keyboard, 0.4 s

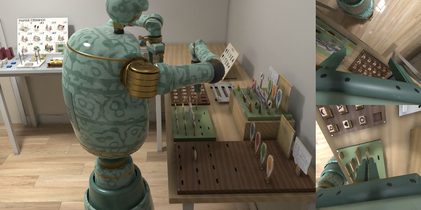R 181 637 1361, 0 100 0, 100 0 0, 6. L -24 528 1419, 0 100 0, -42 0 91, 110. Base. Camera 748, -1 47 88, 100 2 0

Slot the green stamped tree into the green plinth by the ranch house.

R> d14 r47 s33 z12
